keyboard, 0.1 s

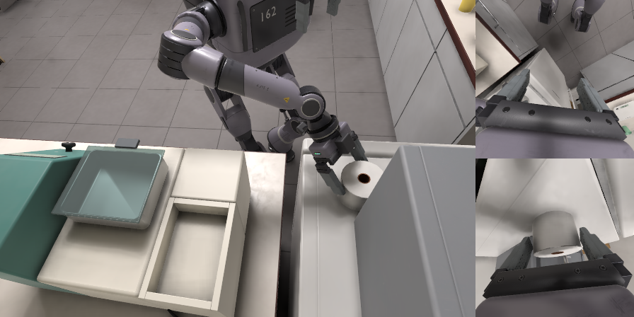R 198 593 341, 47 78 -41, 67 -1 74, 94. L 153 391 677, 0 100 0, 81 0 59, 94. Camera 648, -10 82 56, 99 12 0

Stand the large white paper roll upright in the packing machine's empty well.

R> d1 s1
